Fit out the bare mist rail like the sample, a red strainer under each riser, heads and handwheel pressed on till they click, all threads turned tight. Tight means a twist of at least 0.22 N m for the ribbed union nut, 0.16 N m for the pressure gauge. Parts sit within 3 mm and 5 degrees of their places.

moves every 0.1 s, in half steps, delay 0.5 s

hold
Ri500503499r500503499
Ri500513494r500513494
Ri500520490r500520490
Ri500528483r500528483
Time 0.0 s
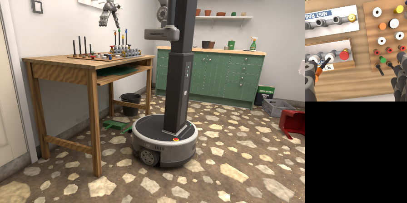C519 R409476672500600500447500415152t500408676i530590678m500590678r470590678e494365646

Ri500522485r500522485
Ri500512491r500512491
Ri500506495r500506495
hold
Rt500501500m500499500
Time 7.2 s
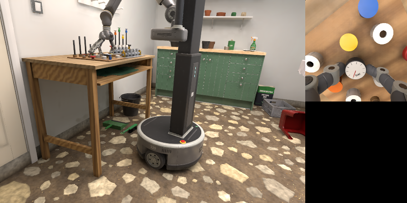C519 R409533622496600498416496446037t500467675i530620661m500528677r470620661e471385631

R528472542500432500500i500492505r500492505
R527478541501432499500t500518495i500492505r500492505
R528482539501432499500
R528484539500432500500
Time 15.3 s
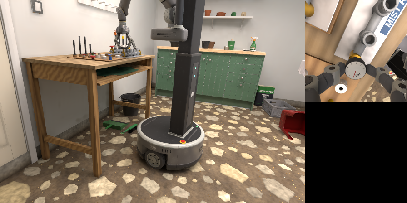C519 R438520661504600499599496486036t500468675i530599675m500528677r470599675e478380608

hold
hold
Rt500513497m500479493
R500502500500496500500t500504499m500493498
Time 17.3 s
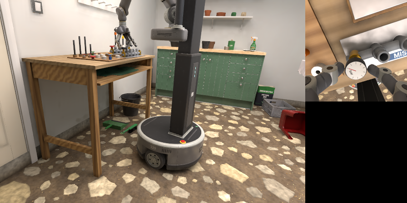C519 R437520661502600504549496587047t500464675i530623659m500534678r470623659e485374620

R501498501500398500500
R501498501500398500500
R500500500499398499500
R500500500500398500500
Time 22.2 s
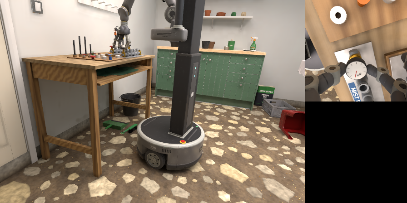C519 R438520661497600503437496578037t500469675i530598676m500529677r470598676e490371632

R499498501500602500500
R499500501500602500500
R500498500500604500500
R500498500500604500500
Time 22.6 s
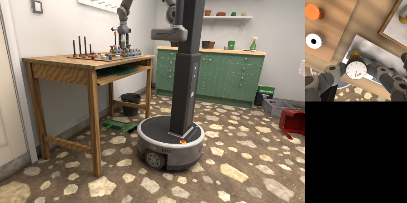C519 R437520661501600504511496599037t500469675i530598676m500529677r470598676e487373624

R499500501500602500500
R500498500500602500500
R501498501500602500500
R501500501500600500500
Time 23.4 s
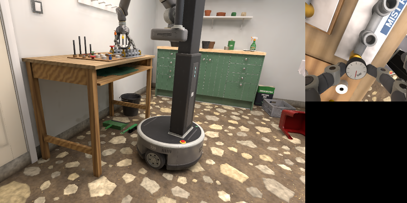C519 R437520661504600499599496485037t500469675i530597676m500529677r470597676e478380609

hold
hold
hold
hold
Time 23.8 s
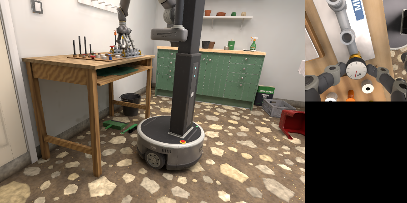C519 R437520661503600497570496429037t500469675i530597676m500529677r470597676e475385602

hold
hold
R500496500
hold
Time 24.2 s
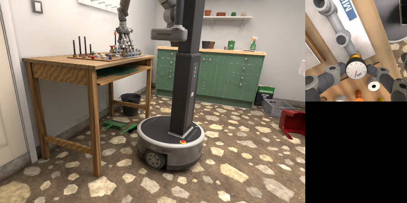C519 R437520661502600496564496423037t500469675i530597676m500529677r470597676e475385601

hold
Rt500509498m500485496
R500496500500496500500t500501500m500499500
R500498500500478500500t500499500m500501500
R500498500500454500500t500498500m500502500
R501498499500428500500t500497500m500502500
R501500499500406500500
R501500499500398500500
R500500500500398500500i500505497r500505497
R500500500500398500500t500499500i500515491m500501500r500515491
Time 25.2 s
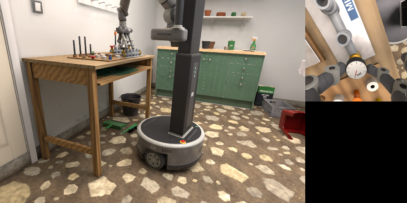C519 R437520661503600497573496432041t500468675i530597676m500531678r470597676e476384604

R501500499500396500500t500499500i500516490r500516490
R501500499500396500500i500516489m500501500r500516489
R500498500500398500500t500499500i500514490m500501500r500514490
R500498500500398500500i500511492r500511492
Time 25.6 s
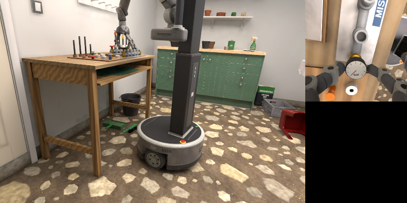C519 R437520661504600500600496497044t500465676i530598676m500533678r470598676e480379611

R501500499500398500500
R501500499499398501500i500502498r500502498
R503500500499398501500t500499500i500501498r500501498
R501498501500398500500i500503497r500503497
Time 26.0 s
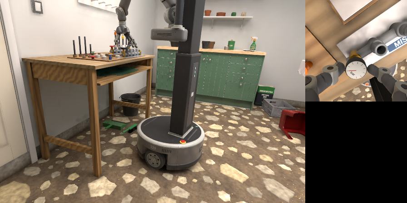C519 R437520661503600503572496570046t500464676i530615664m500534678r470615664e484375619

R501500501500398500500i500505496
R500500500500398500500i500503497r500503497
R501500501500396500500i500503497r500505496
R501500501499396499500i500501499
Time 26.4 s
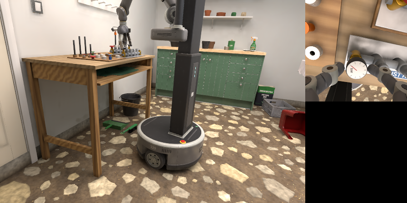C519 R437520661500600504500496600047t500464676i530622659m500534678r470622659e488372627

R501498501499398499500
R499498501500398500500r500502498
R500500500500398500500
R501500501500398500500
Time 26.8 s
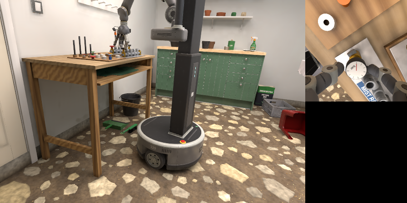C519 R437520661497600503428495569047t500463676i530624658m500534678r470621660e492371635

R501500501500396500500r500503497
R500500500500396500500r500503497
R499500501499398499500
R499500501499398499500
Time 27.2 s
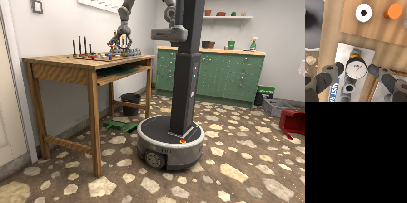C519 R437520661496600500400496497047t500463676i530625657m500534678r470623658e495370642

R499500501499398501500
R500500500500398500500e503506524
R500502500500396500500
R499502499500398500500
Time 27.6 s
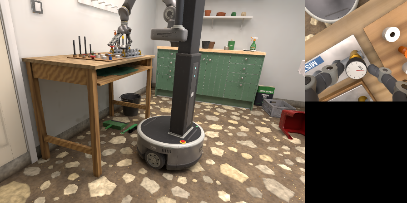C519 R438520661497600497433496426047t500463676i530625657m500534678r470622659e497371650

R499500501500404500500
R500498500500422500500
R499500499500446500500
R500500500500474500500
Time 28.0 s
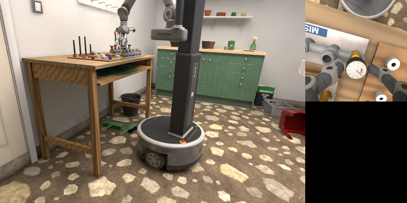C519 R437520661500600496507496400047t500463676i530625657m500534678r470622659e497373656

hold
R501500499500500500500
hold
R500500500
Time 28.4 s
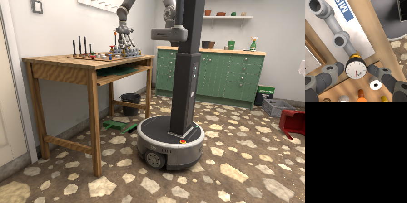C519 R437520661503600497567496426047t500463676i530625657m500534678r470622659e498375661

hold
hold
R500502500
hold
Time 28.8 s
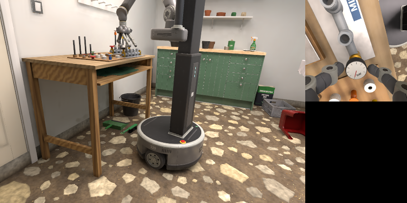C519 R437520661503600497572496431047t500463676i530625657m500534678r470622659e498375661

hold
hold
Rt500504500m500495500r500503497
hold
R500500500500502500500t500504500m500495500
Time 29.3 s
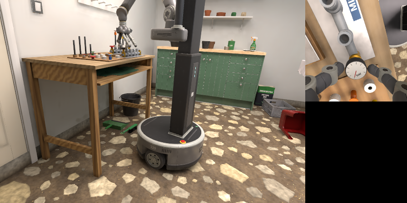C519 R437520661503600497572496431047t500463676i530625657m500534678r470622659e498375661

R500500500500506500500t500504500m500499500r500503497
R499498501500522500500t500506499i500497503m500490497r500502498
R501500501500546500500t500513497i500493506m500479493r500498501
R501500501500572500500t500518494i500493506m500470488r500495504
R501498501500592500500i500492506m500471489r500493505
R501500501500602500500t500518494i500492506m500471489r500495504
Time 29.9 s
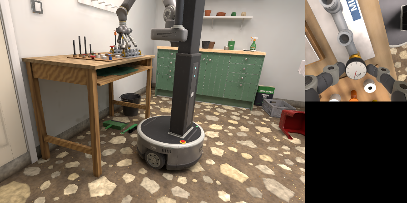C519 R437520661503600497571496430041t500466676i530625657m500531678r470621660e498375661

R501498501500604500500t500517495i500492506m500471490r500497502
R500498500500604500500i500492505r500499500
R500498500500604500500i500492505m500472490r500499501
R500498500500604500500t500516495i500492505r500496502
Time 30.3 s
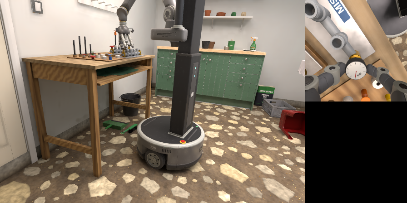C519 R437520661501600496535496407037t500469675i530619662m500529677r470614666e498374657

R500500500500604500500i500492505m500474491r500494503
R501500501500604500500t500515496i500493504m500475492r500496502e490494460
R500498500500604500500i500496502r500495503
R500500500500602500500t500514496i500498501m500476492r500494503
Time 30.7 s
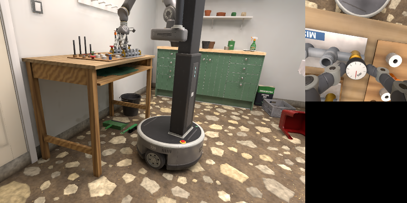C519 R437520661498600496457496410036t500469675i530609669m500529678r470608670e496372651

R500500500500602500500i500498501m500477492r500495502
R500500500500604500500t500513496m500479493
R500500500501604499500m500480493r500497501
R500500500501604499500t500512497i500499500m500480494r500497501
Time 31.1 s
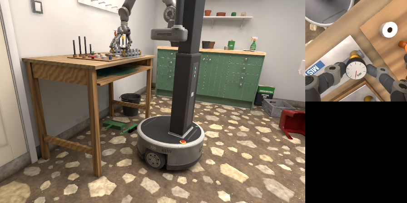C519 R437520661496600498405496469037t500469675i530600674m500529678r470603672e494371643

R500500500500604500500m500481494
R500500500500604500500i500499500
R500500500500604500500i500497501
R500500500500604500500m500482494
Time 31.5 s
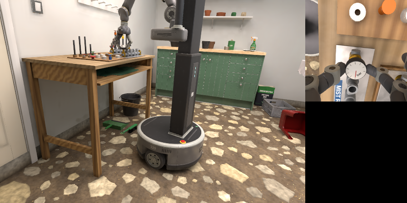C519 R437520661496600502412496547037t500468676i530598675m500528678r470598675e492371635

R500500500500604500500t500512497
R500500500501602499500
R500500500501602499500
R500500500500604500500
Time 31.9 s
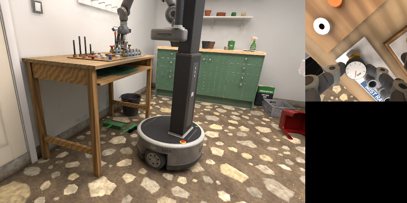C519 R437520661499600504473496596037t500468676i530597676m500528678r470595676e488372628

R500500500501604501500
R500500500500604500500
R500500500500604500500
R499500501501604499500
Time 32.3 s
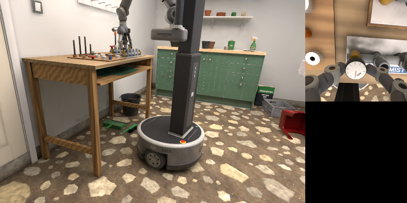C519 R437521661503600503550496586037t500468676i530595676m500528678r470595676e484375620

R500500500501602499500
R501500501500602500500t500511497m500483495
R501500501500598500500
R500500500500578500500
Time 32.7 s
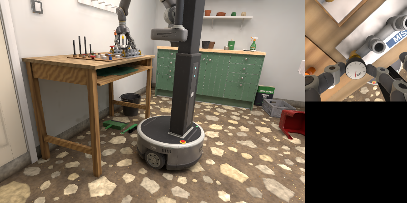C519 R437521661504600500597496523037t500468676i530594676m500528678r470595676e480378612

R500500500500554500500
R500500500500528500500
hold
hold
